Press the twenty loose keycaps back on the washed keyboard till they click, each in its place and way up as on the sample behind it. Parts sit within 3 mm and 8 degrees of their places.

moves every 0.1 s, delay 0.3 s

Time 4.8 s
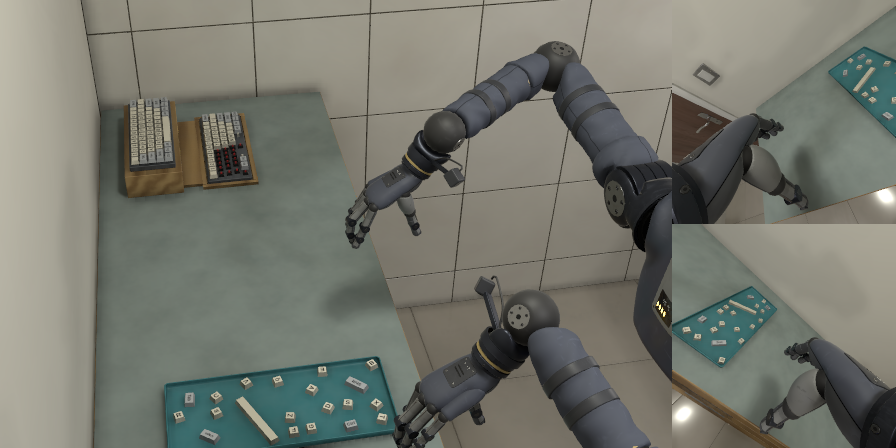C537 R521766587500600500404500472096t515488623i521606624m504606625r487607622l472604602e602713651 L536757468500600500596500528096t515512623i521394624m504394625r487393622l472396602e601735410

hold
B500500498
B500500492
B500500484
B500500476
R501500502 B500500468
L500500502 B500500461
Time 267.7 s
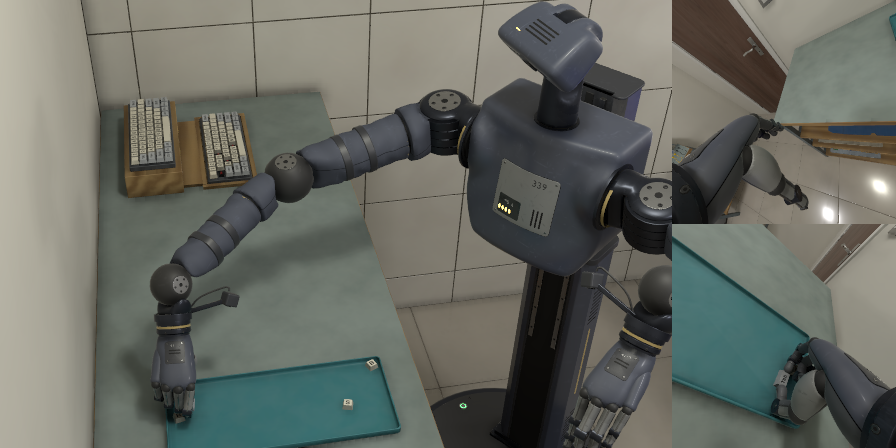C537 R434820533500600500510500401011t517527607i518564608m506543574r490540566l479540559e476754616 L593765477500600500567500574096t515512623i521394624m504394625r487393622l472396602e686742505

Rt500506498i501493498m500500497r500500497
Rm500500497r500500497l501500498
Rm500500497r500500497l501501498
R500499501i501493497m500500497r500500497l500501498
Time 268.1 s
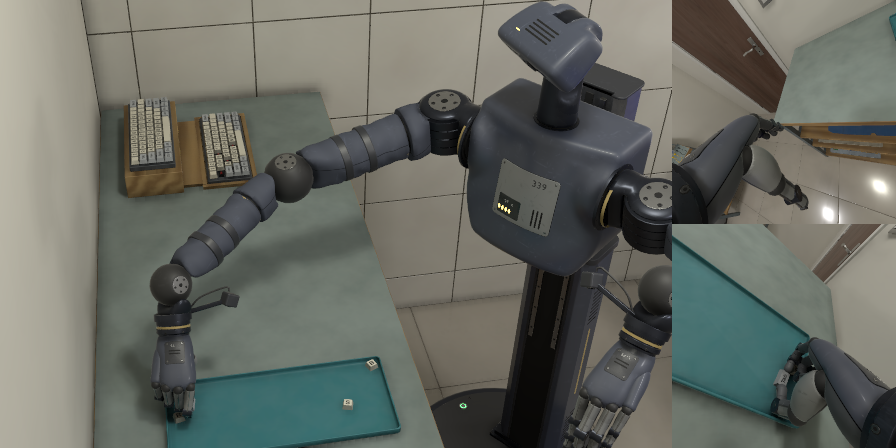C537 R434820533500600500510500401010t518529606i518565608m506543570r490540562l479540556e476754616 L593765477500600500567500574096t515512623i521394624m504394625r487393622l472396602e686742505

R501492502500501500500
R500483506500503500500m500500497r500501497l500500498
R501480518500508500500
R502482530500513500500m500501498l500501498
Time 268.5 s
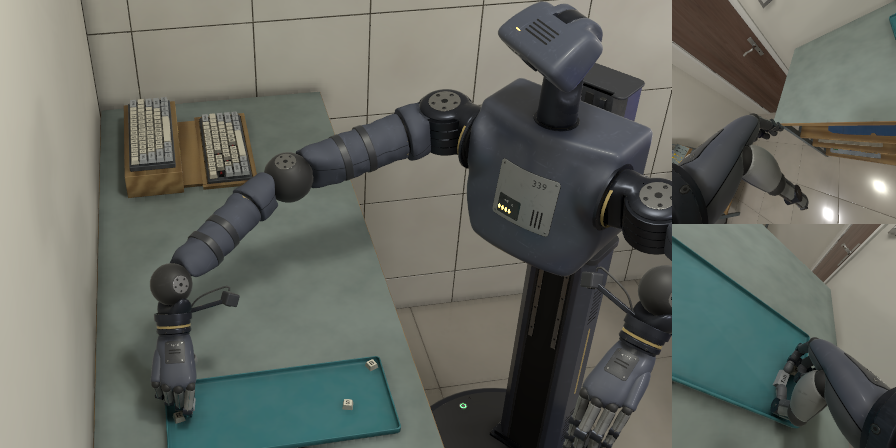C537 R434819533500600500510500400010t518529607i518564608m506543566r490540559l479541554e475753618 L593766477500600500567500574096t515512623i521394624m504394625r487393622l472396602e686742505

R503484537500517500500e488472552
R504485538500518500500m500501499r499501499
R505489538500518499500
R505492537500518499500
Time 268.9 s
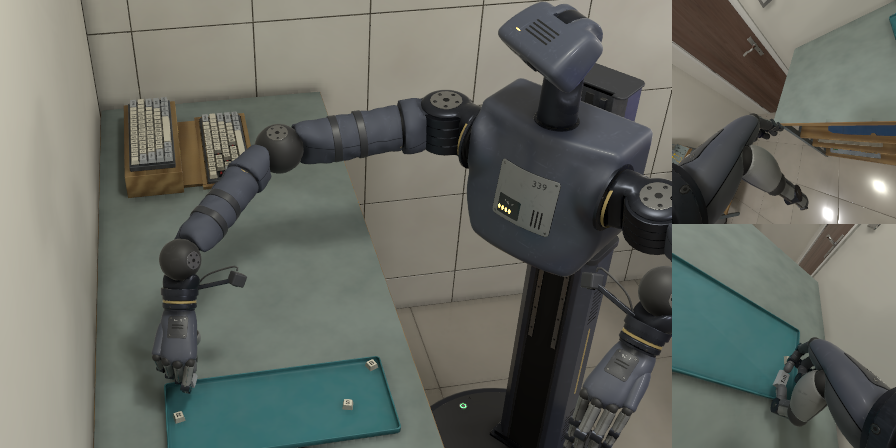C537 R434810547499600500488500401011t518529607i518564608m506544564r490541557l478542551e470744637 L592765477500600500568500574096t515512623i521394624m504394625r487393622l472396602e686742505

R505495537500519499500
R504498538500519499500
R504500538500519499500e507491535
R504500537501518500500e508495533
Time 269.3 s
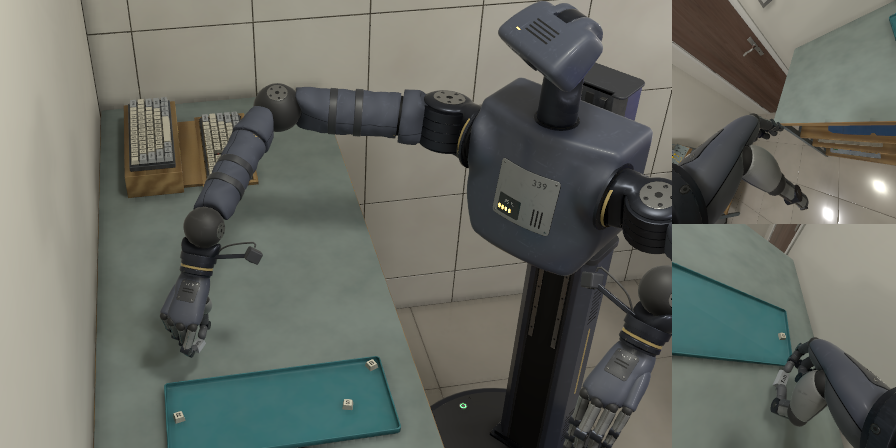C537 R436807561500600500464500407011t518529607i518564608m506545563r490542556l478542551e470735656 L593766477500600500567500574096t515512623i521394624m504394625r487393622l472396602e686742505

R504500537501518500500e509506535
R503500538500519500500e510512534
R503500539500519500500
R503500538500518499500
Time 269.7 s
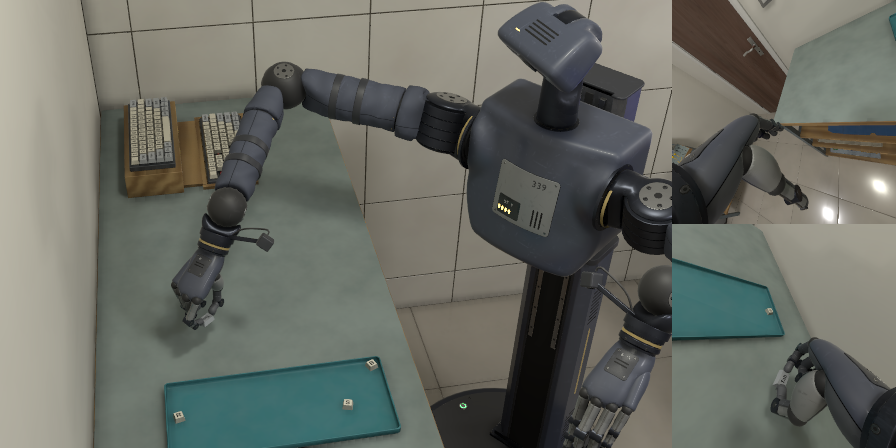C537 R438807580500600500437500422011t518529607i518564608m506545563r490542556l478542551e474734671 L593765477500600500567500574096t515512623i521394624m504394625r487393622l472396602e686742505

R503500537500518499500
R503500537501519500500
R502500538501519500500
R501500538501518500500
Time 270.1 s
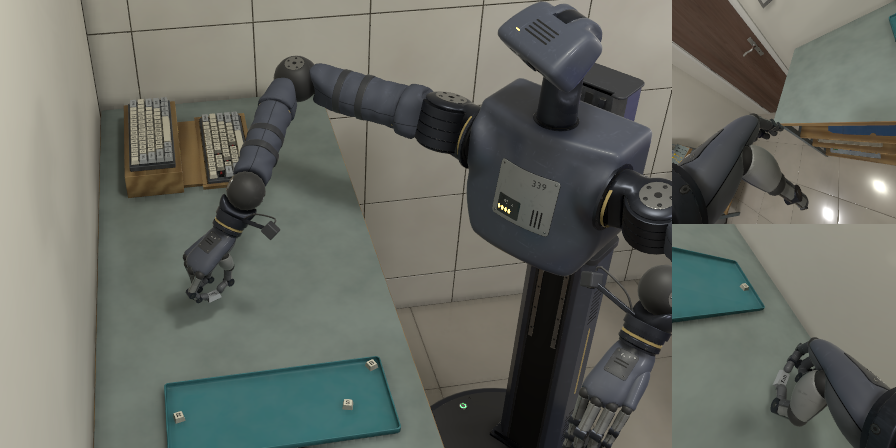C537 R439807597500600499418500443011t518529607i518564608m506545563r490542556l478542551e480739686 L593765477500600500567500574096t515512623i521394624m504394625r487393622l472396602e686742505

R501500538500518500500
R501500538500518500500
R500500537501518499500
R500501537501518499500
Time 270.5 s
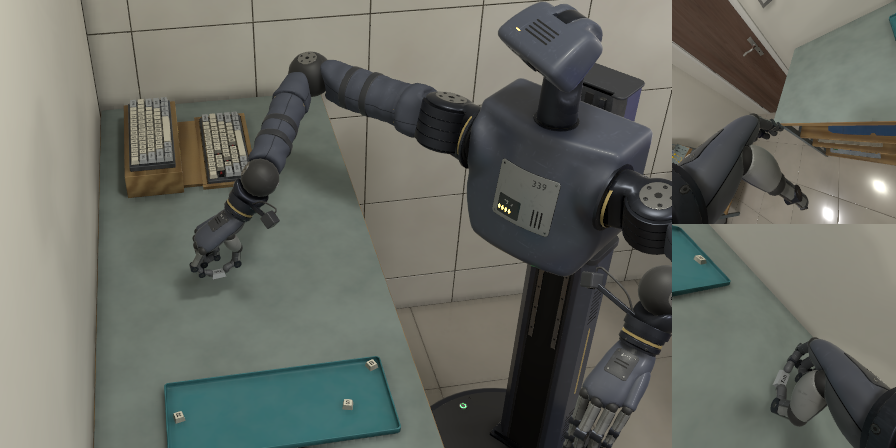C537 R440807612500600500406500465011t518529607i518564608m506545563r490542556l478542551e487742697 L593765477500600500567500574096t515512623i521394624m504394625r487393622l472396602e686742505

R499500538500518500500
R499500538500518500500e519511517
R498500538501518500500e517511515
R498500537501518500500e515507512
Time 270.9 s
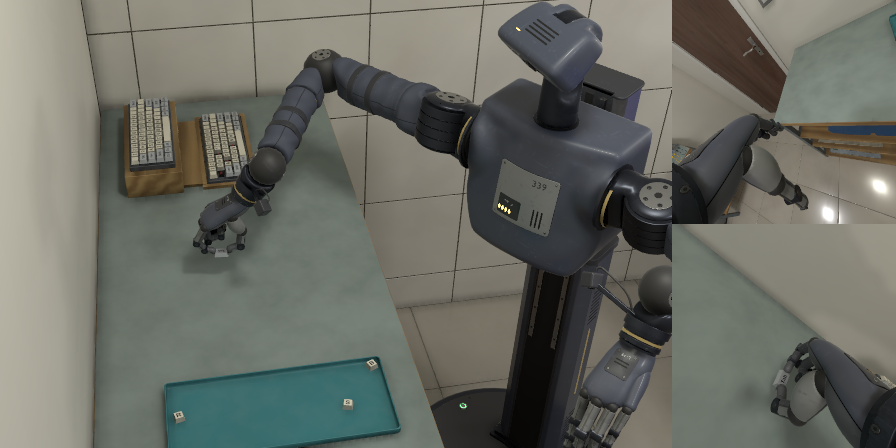C537 R440807631500600499400500496011t518529607i518564608m506545563r490542556l478542551e495745705 L593765477500600500567500574096t515512623i521394624m504394625r487393622l472396602e686742505

R498500537500519500500
R497500537500519500500
R496500538501518500500
R495500538501518500500
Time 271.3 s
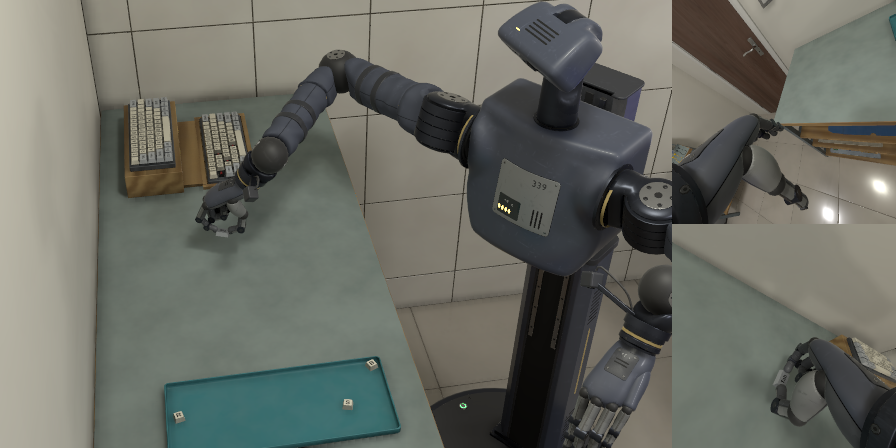C537 R439807645500600499402500521011t518529607i518564608m506545563r490542556l478542551e502749712 L593765477500600500567500574096t515512623i521394624m504394625r487393622l472396602e686742505

R495500538500518500500
R496500538500518500500
R496500538501519500500e510505506
R495500537501519500500e508508504
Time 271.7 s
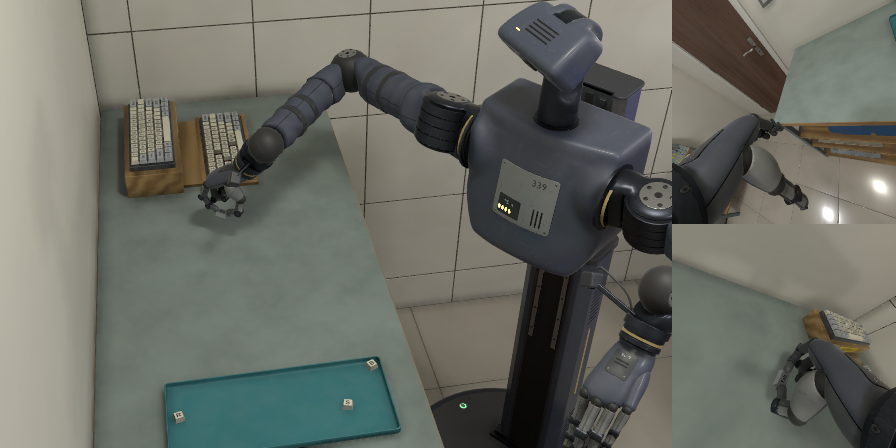C537 R437807664500600499413500550011t518529607i518564608m506545563r490542556l478542551e508750715 L593765477500600500567500574096t515512623i521394624m504394625r487393622l472396602e686742505

R495501537500518500500e507506503
R496501538500518500500
R496502538500518500500
R495503537500518500500
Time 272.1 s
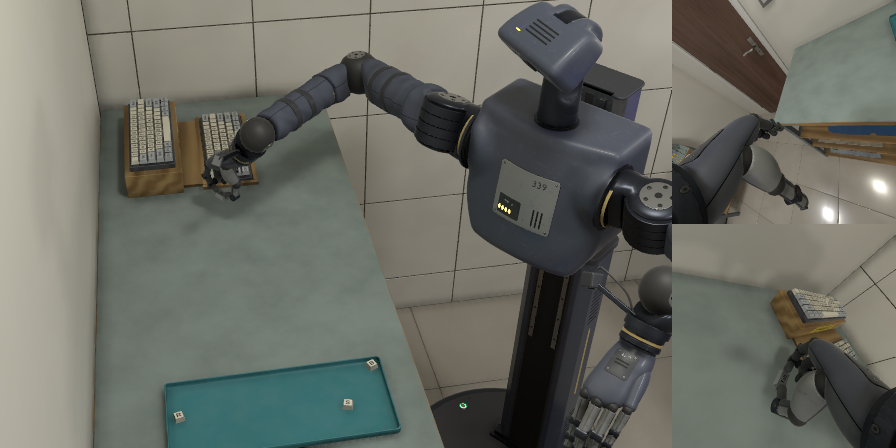C537 R435807679500600500428500570011t518529607i518564608m506545563r490542556l478542551e512753718 L593765477500600500567500574096t515512623i521394624m504394625r487393622l472396602e686742505

R495505537501518500500
R496507537501518500500
R496508536500518500500
R496508533500516500500e497503498
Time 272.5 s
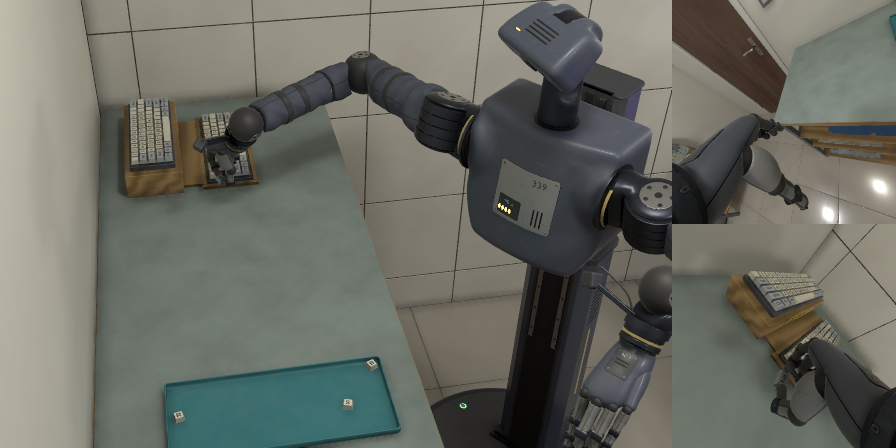C537 R433808695500600499450500587011t518529607i518564608m506545563r490542556l478542551e514753718 L593765477500600500567500574096t515512623i521394624m504394625r487393622l472396602e686742505

R497506524501512500500e497503498
R498504515501507500500
R499502507500504500500
R500500503
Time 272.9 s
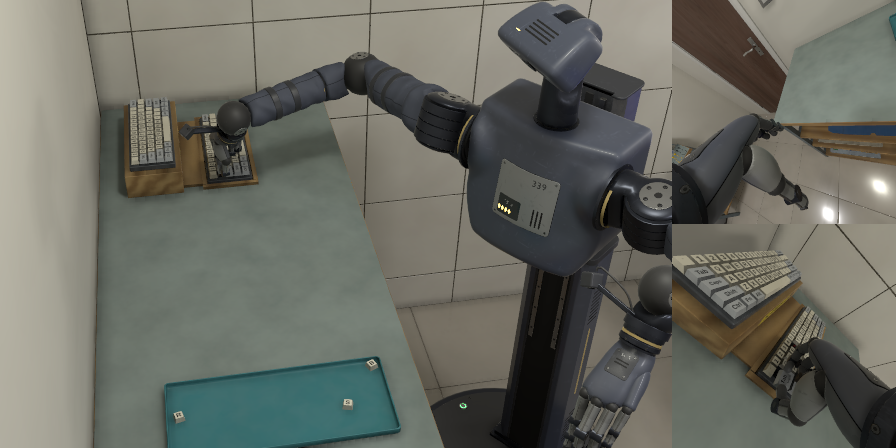C537 R432812709500600500472500596011t518529607i518564608m506545563r490542556l478542551e513754718 L593765477500600500567500574096t515512623i521394624m504394625r487393622l472396602e686742505

hold
hold
hold
R499502499501499500500
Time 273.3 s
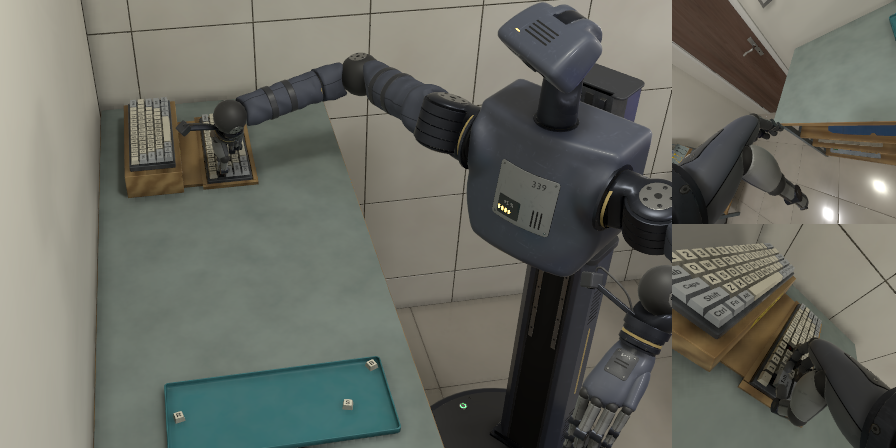C537 R432812711500600499476501597011t518529607i518564608m506545563r490542556l478542551e512754718 L593765477500600500567500574096t515512623i521394624m504394625r487393622l472396602e686742505

R499504499
R500505500
R500505500
R500504500
R500503500t499506497r500501500
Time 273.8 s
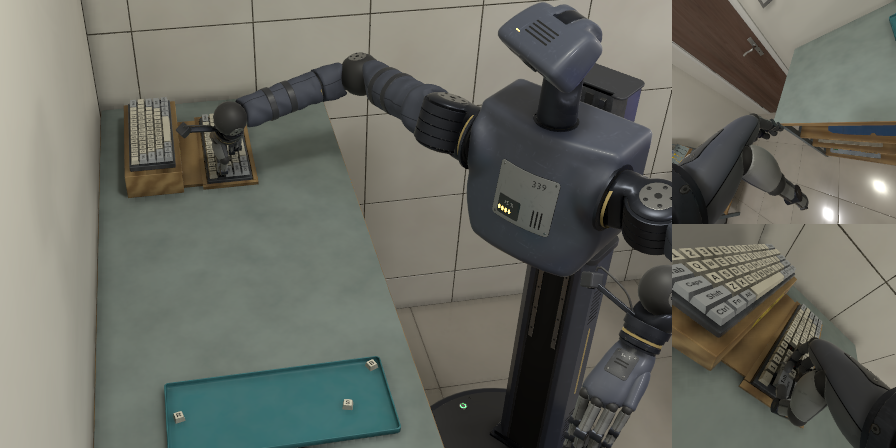C537 R431813711500600500475500597011t518529607i518564608m506545563r490542556l478542551e512753717 L593765477500600500567500574096t515512623i521394624m504394625r487393622l472396602e686742505

R500502500
R500501500t499504498i501494497
Rt500501499i500498499
Rt501499500i500501500r500499500
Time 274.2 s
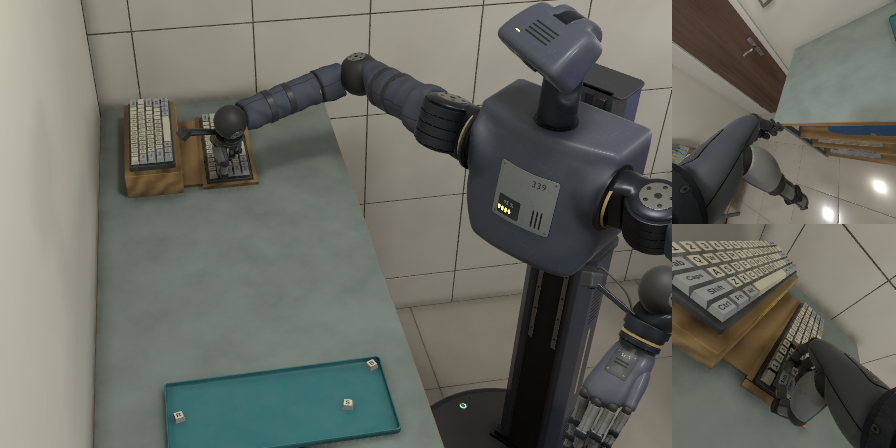C537 R431815711500600500475500597011t517529607i518564608m506545563r490542556l478542551e512753717 L593765477500600500567500574096t515512623i521394624m504394625r487393622l472396602e686742505

Rt501497500i500502500
Ri500502500
Rt500499500i500502500m500499503r500499502l500499501
Rm500499507r500499504l501497503
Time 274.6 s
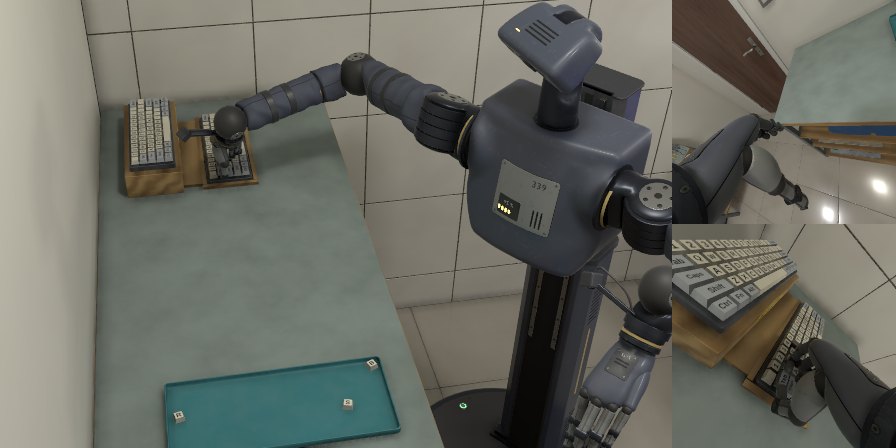C537 R431815711500600500475500597012t518528607i517565608m506545563r490542556l478542551e512753717 L593765477500600500567500574096t515512623i521394624m504394625r487393622l472396602e686742505

Rm500499507l501498505
Rm500500506r500500506l500499503
Rm500500504l500500502
Rm500500503r500500504l500500502
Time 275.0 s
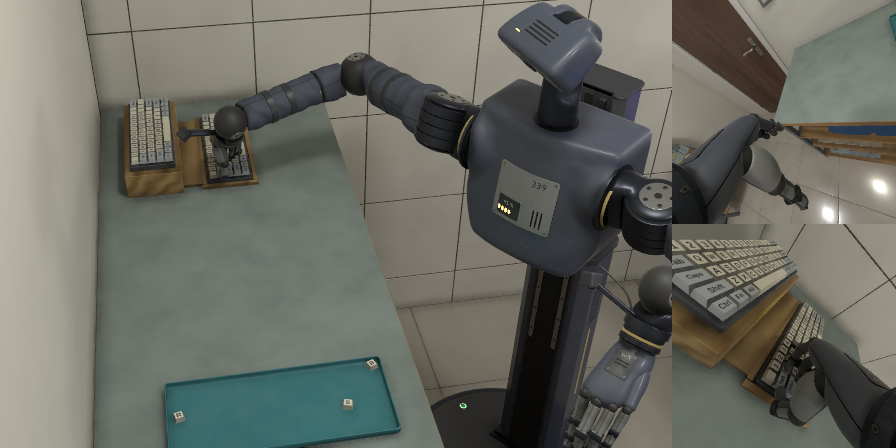C537 R431815711500600500475500597014t518526607i517567608m506544568r490541559l479539554e512753717 L593765477500600500567500574096t515512623i521394624m504394625r487393622l472396602e686742505

R500499500
R501492498500498500500r500500502l501500502
R502485494500496500500
R505486486500491500500l500500502
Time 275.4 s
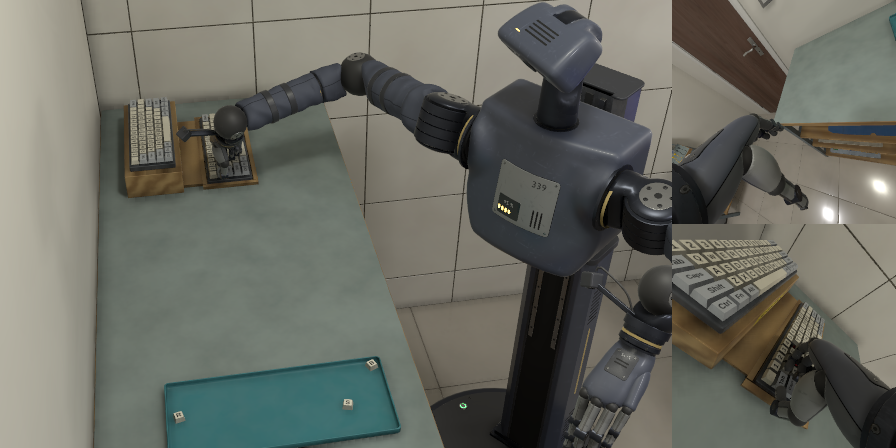C537 R431815711500600500475500597014t518526607i517567608m506543574r490540565l478539557e512753717 L593765477500600500567500574096t515512623i521394624m504394625r487393622l472396602e686742505

R507490478500486500500t500503500i500497500l500500501
R508493473500483500500t499503499i500497499r500500499e509503504
R508495471500481500500t500503500r500499500e511503505
R508496471500481500500t500501499i500498499r500500499e509502504
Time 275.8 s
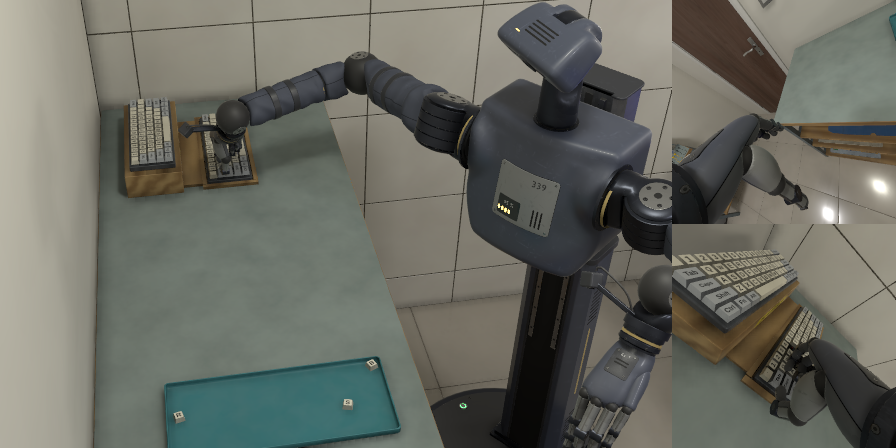C537 R433810707500600500465500594014t518527607i517567608m506543574r490540566l478539559e515753719 L593765477500600500567500574096t515512623i521394624m504394625r487393622l472396602e686742505

R509496472500482500500t500501500i500499500r500500501
R509497471500482500500i500498500r500501500
R509498472499481500500t500499500i500500501r500500501
R509499472499481500500t500499500
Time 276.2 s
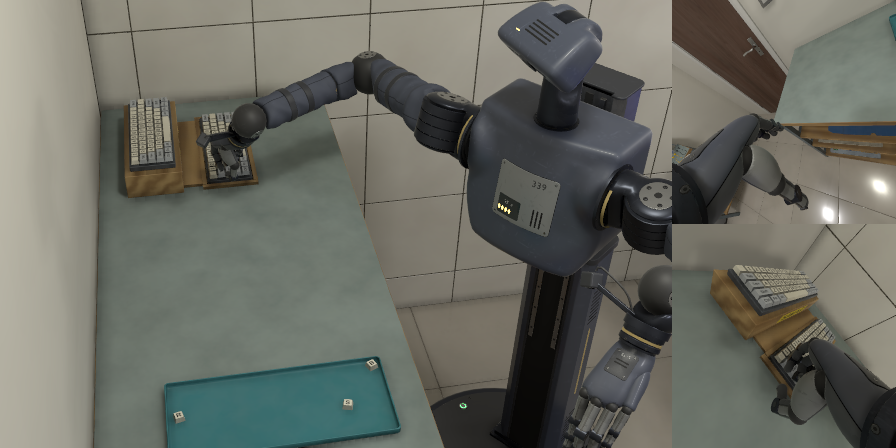C537 R436808694500600501440499580009t518530606i518564607m506543574r490540566l479539559e518754720 L593765477500600500567500574096t515512623i521394624m504394625r487393622l472396602e686742505

R509499472500481500500t500500501i500501500
R508500471500482500500t500501500e502501501
R508500471500482500500
R509500472500481500500
